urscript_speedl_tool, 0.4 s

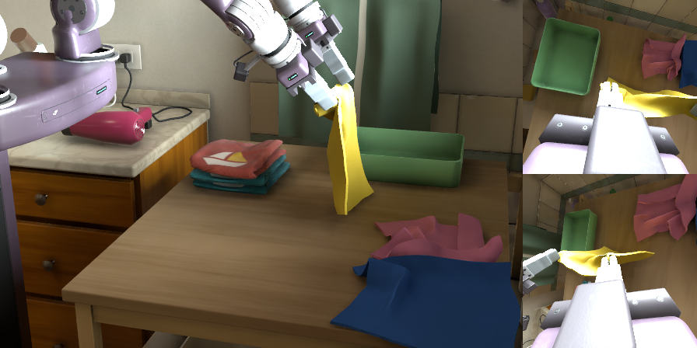R 111 336 1296, 60 72 34, 5 39 -92, 3. L 160 336 1468, 56 82 -14, -25 0 -97, 3. Base. Camera 1383, 0 34 94, 100 1 0

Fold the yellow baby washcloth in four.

speedl(in_tool([-0.009, 0.020, -0.128, 0.02, -0.02, 0.13]), a=5) # right
rq_move(255) # right
speedl(in_tool([-0.010, 0.073, -0.106, -0.06, 0.00, 0.08]), a=5) # left
rq_move(255) # left
set_base([0.000, 0.000, 0.000])
